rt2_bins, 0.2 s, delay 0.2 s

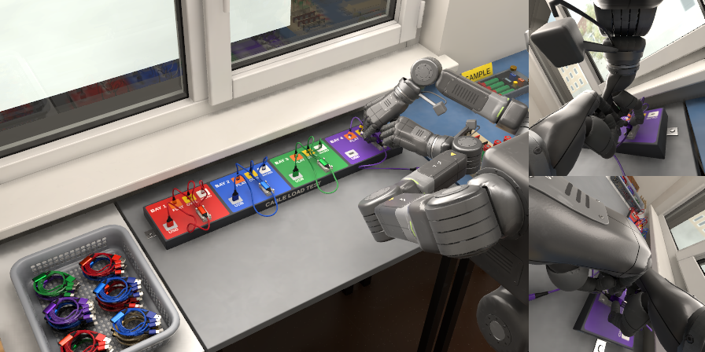R 588 -77 43, 19 -1 -98, 8 100 1, 2, tips 18 33 107, 19 57 109, 6 44 68, -10 40 60, -21 40 54. L 549 -80 75, 68 15 -72, -61 -42 -67, 0, tips 21 -44 80, 18 -48 124, 6 -43 75, -10 -40 66, -22 -39 59. Base. Camera -462 888 1160, 64 -38 -67, -51 -86 0

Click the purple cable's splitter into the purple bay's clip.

0 127 127 126 129 133 136 255 128 128 128 128 128 128 128 128 128 128 129 127 128 129 127 133 128 124 128 131 127 255 128 128 128 128 128 128 128 128 128 128 128 128 128 128 128 128 128 128
